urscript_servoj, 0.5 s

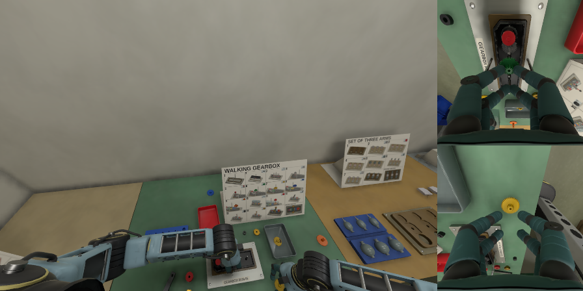R joints 50 61 -109 118 -132 48 53, 248 -188 51, -6 19 -98, -95 -32 0, 23, tips 18 -20 131, 19 20 131, -19 20 131, -19 -20 131. L joints 21 23 -73 106 -153 80 91, 288 -10 78, 5 -18 -98, 95 32 -1, 12, tips 18 12 131, 19 -16 132, -19 -6 130, -19 6 130. Torso joints 831. Base. Camera 135 15 780, 74 15 -65, 20 -98 0
servoj([0.8735, 1.0569, -1.9043, 2.0563, -2.3031, 0.8346, 0.9259]) # right
rq_move(202) # right
set_thumb([0.018, -0.020, 0.131]) # right
set_index([0.019, 0.020, 0.131]) # right
set_middle([-0.019, 0.020, 0.131]) # right
set_ring([-0.019, -0.020, 0.131]) # right
servoj([0.3688, 0.3953, -1.2754, 1.8558, -2.6757, 1.3960, 1.5967]) # left
rq_move(229) # left
set_thumb([0.018, 0.012, 0.131]) # left
set_index([0.019, -0.016, 0.132]) # left
set_middle([-0.019, -0.006, 0.130]) # left
set_ring([-0.019, 0.006, 0.130]) # left
set_torso([0.831])
set_base([0.000, 0.000, 0.0000])

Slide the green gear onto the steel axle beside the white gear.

set_middle([-0.019, 0.020, 0.132]) # right
set_ring([-0.019, -0.020, 0.132]) # right
servoj([0.3607, 0.3878, -1.2833, 1.8135, -2.6863, 1.3587, 1.5876]) # left
rq_move(255) # left
set_thumb([0.019, 0.002, 0.127]) # left
set_index([0.019, 0.000, 0.125]) # left
set_middle([-0.019, 0.004, 0.125]) # left
set_ring([-0.019, -0.004, 0.125]) # left
set_base([0.000, 0.000, -0.0003])
